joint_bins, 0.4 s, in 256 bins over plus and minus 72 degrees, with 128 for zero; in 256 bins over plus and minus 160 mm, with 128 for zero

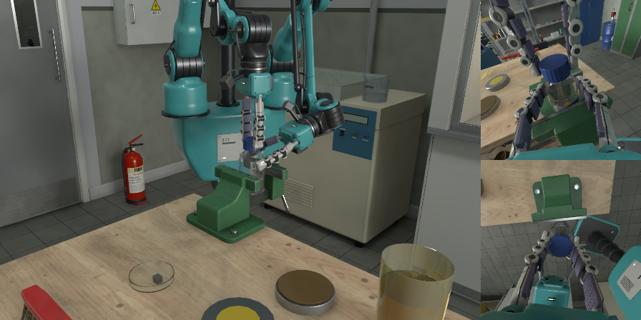R joints -5 22 126 0 90 -91, 531 -139 204, 0 0 -100, -100 -10 0, 43. L joints -9 51 164 69 74 96, 529 -131 145, 14 -93 -34, -99 -15 0, 64. Torso joints 280. Camera 1457 -537 505, -88 35 -34, 37 93 1

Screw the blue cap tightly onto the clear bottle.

128 128 128 128 128 203 75 128 128 128 128 128 128 118 128
